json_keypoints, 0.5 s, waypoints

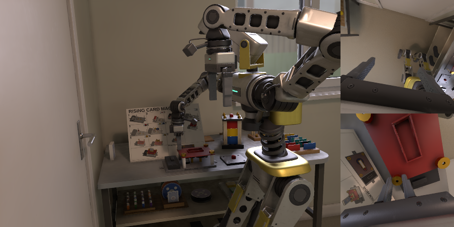R 275 -358 845, 0 0 -100, 18 98 0, 25. L 269 301 1179, 0 0 -100, 0 -100 0, 110. Base. Camera 508 1036 1293, -14 -97 -19, -99 15 -6
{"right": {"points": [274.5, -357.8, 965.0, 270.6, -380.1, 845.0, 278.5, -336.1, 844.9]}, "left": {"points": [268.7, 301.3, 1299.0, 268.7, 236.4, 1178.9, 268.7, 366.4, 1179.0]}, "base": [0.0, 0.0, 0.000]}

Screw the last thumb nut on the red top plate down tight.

{"right": {"points": [274.2, -357.3, 965.3, 267.5, -365.3, 845.4, 280.9, -350.0, 845.3]}, "left": {"points": [269.0, 301.5, 1298.9, 268.8, 236.4, 1178.9, 268.8, 366.4, 1178.9]}, "base": [0.6, 0.0, 0.000]}
